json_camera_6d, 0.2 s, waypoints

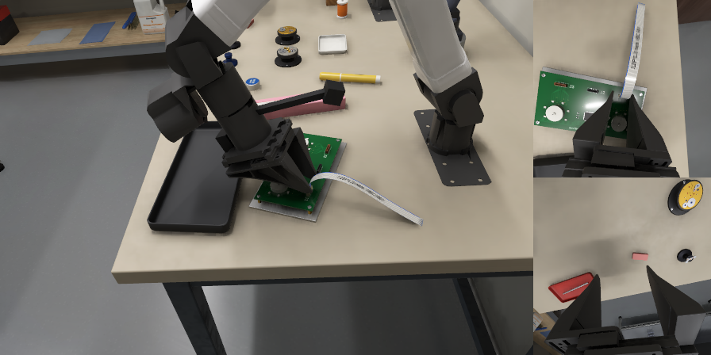R -35 -536 1060, 15 75 65, -8 66 -75, 75. L 60 3 595, 48 72 50, -35 68 -65, 27. Camera 447, -10 -73 -67
{"right": {"position": [-0.035, -0.536, 1.060], "rotation": [0.986, -0.060, -0.154, -0.076, 0.660, -0.748], "gripper": 0.075}, "left": {"position": [0.060, 0.003, 0.595], "rotation": [0.805, -0.138, -0.577, -0.349, 0.677, -0.649], "gripper": 0.027}}

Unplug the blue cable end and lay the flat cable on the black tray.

{"right": {"position": [-0.035, -0.536, 1.060], "rotation": [0.986, -0.060, -0.153, -0.076, 0.660, -0.748], "gripper": 0.075}, "left": {"position": [0.060, 0.011, 0.599], "rotation": [0.806, -0.124, -0.578, -0.363, 0.667, -0.650], "gripper": 0.027}}
